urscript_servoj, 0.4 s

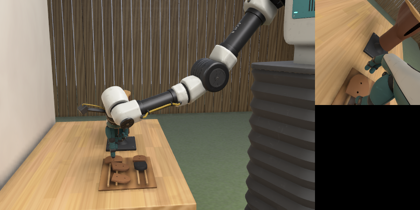R joints 32 8 43 -29 -86 110, 475 -420 50, -1 -1 -100, -34 -94 1, 64, tips 15 7 124, 24 86 126, 6 86 125, -10 40 66, -21 39 60. Torso joints 448. Base. Camera 809 596 420, -44 -88 -20, -89 45 0
servoj([0.5596, 0.1407, 0.7420, -0.5133, -1.5035, 1.9168])
rq_move(84)
set_thumb([0.015, 0.007, 0.124])
set_index([0.024, 0.086, 0.126])
set_middle([0.006, 0.086, 0.125])
set_ring([-0.010, 0.040, 0.066])
set_little([-0.021, 0.039, 0.060])
set_torso([0.448])
set_base([0.000, 0.000, 0.0000])

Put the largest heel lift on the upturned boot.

servoj([0.5628, 0.1376, 0.7140, -0.5169, -1.4829, 1.9308])
rq_move(79)
set_middle([0.006, 0.087, 0.125])
set_base([0.000, 0.000, 0.0003])
